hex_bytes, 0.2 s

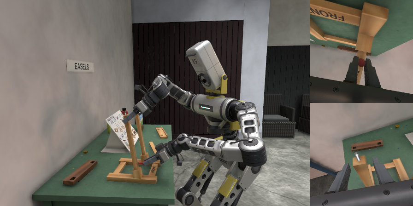R -131 210 932, -76 64 11, 15 1 99, 50. L -45 416 918, -85 52 13, -15 0 -99, 15. Base. Camera 1198, 0 14 99, 100 1 0

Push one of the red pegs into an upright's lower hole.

7F77FC81E8008008008AA7FD809806800800800FF6800800800
